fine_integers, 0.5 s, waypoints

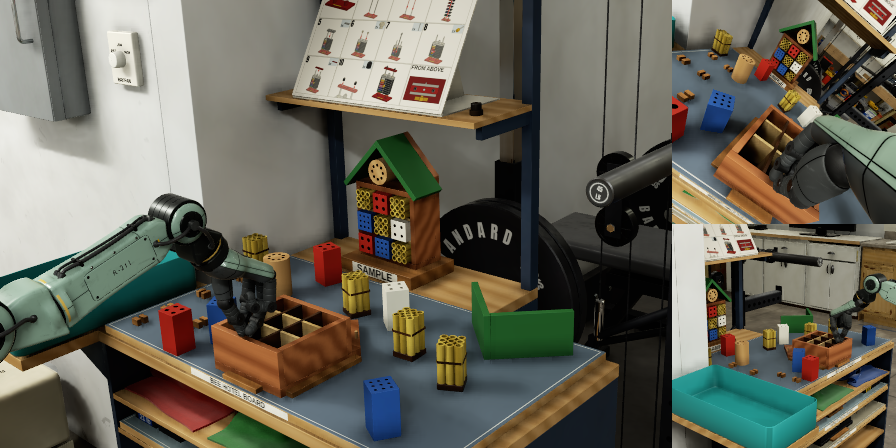R 532 -32 823, 0 0 -100, 100 -9 0, 0, tips 20 52 147, 32 60 149, 8 58 147, -14 48 75. Base. Camera -445 -1082 1473, 72 61 -32, 63 -77 -6
53240,-3191,82345,23166,21184,0,0,2041,5237,14710,3152,5954,14934,819,5771,14745,-1352,4837,7549,0,0,0

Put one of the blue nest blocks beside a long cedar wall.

53163,-3213,82637,23174,21201,3,0,2462,8479,13041,2624,4498,14259,574,4342,13910,-1351,4955,6950,-60,0,-3
